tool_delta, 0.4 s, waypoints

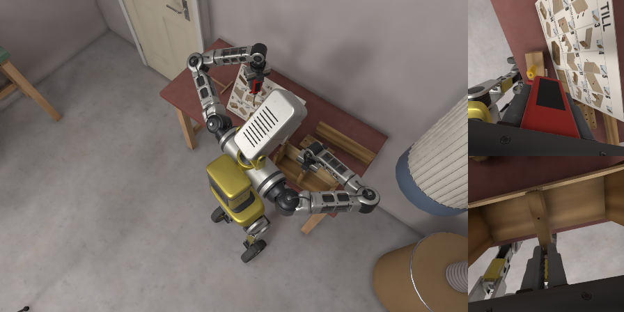R 327 1402 599, 0 100 0, 78 0 -63, 6. L 83 1180 941, -2 100 0, 94 2 35, 42. Base. Camera 1580, -2 90 43, 100 2 0

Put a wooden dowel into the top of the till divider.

R500501502500500500494 L500500499500500500490 B500500500
